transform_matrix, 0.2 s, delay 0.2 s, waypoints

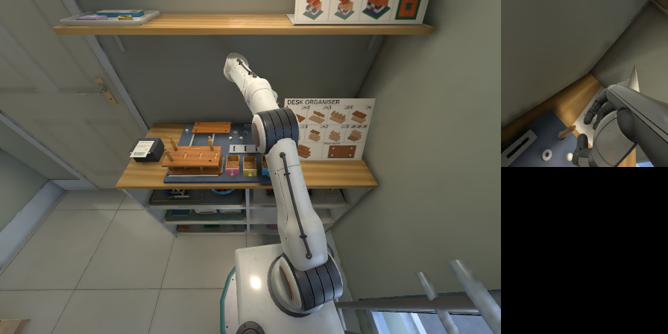R 779 -22 145, -2 -4 -100, 11 -99 3, 11, tips 24 43 155, 25 90 156, 9 62 105, -14 57 94, -30 55 85. Base. Camera 19 147 655, 64 -8 -77, -12 -99 0
matrix: 0.994 0.112 -0.016 0.779 0.111 -0.993 -0.036 -0.022 -0.020 0.034 -0.999 0.145; gripper: 0.011; thumb: 0.024 0.043 0.155; index: 0.025 0.090 0.156; middle: 0.009 0.062 0.105; ring: -0.014 0.057 0.094; little: -0.030 0.055 0.085
base: 0.000 0.000 0.000

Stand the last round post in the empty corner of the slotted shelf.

matrix: 0.998 0.068 -0.001 0.791 0.067 -0.997 -0.038 -0.040 -0.004 0.038 -0.999 0.118; thumb: 0.024 0.044 0.155; little: -0.030 0.056 0.084
base: 0.001 0.000 0.000
